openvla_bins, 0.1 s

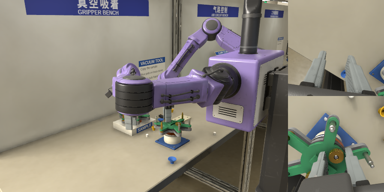R 120 116 1217, 3 96 28, -15 -28 95, 34. L -53 118 968, 3 96 28, 32 -28 91, 37. Base. Camera 585, -3 -96 -29

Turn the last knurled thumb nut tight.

128 128 128 128 128 128 105 128 128 128 128 128 128 100 128 128 128
